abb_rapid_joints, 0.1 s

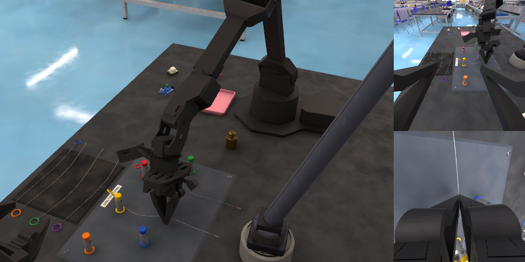R joints 69 22 103 18 33 61, 206 1 26, -1 42 -91, 10 90 42, 0. L joints 17 4 120 79 70 56, 357 183 180, -9 -93 -34, -99 12 -6, 66. Camera -17 511 677, 23 -76 -61, -96 -30 0
T_ROB_R: MoveAbsJ [68.8,21.6,103.2,17.5,33.1,61.3], vmax, fine, tool0;
T_ROB_R: g_MoveTo 0.0;
T_ROB_L: MoveAbsJ [17.0,4.5,119.9,79.0,69.6,55.8], vmax, fine, tool0;
T_ROB_L: g_MoveTo 66.0;

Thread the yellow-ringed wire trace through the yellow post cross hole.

T_ROB_R: MoveAbsJ [70.1,21.2,103.8,17.4,32.9,63.2], vmax, fine, tool0;
